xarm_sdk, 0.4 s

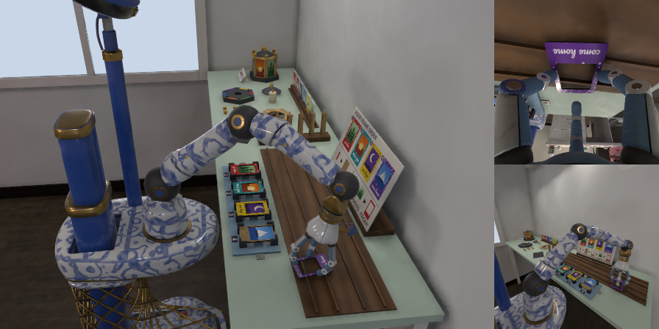R 472 -259 35, -32 -5 -95, -32 -93 16, 66, tips 0 -42 146, 36 22 146, -34 19 146. Base. Camera 206 -1128 895, 9 85 -52, 99 -11 0
arm.set_servo_cartesian([472.3, -259.1, 35.3, 170.5, 16.2, -21.6])
arm.set_gripper_position(397)
arm.move_thumb(0.0, -41.8, 146.2)
arm.move_index(36.4, 22.4, 146.4)
arm.move_middle(-34.0, 19.4, 146.1)
base.move(0.0, 0.0, 0.0)

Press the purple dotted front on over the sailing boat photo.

arm.set_servo_cartesian([472.0, -258.5, 44.4, 170.5, 16.2, -21.2])
arm.set_gripper_position(275)
arm.move_thumb(0.0, -34.8, 145.5)
arm.move_index(27.5, 16.0, 144.6)
arm.move_middle(-27.7, 16.0, 144.9)
base.move(0.0, -0.1, 0.0)
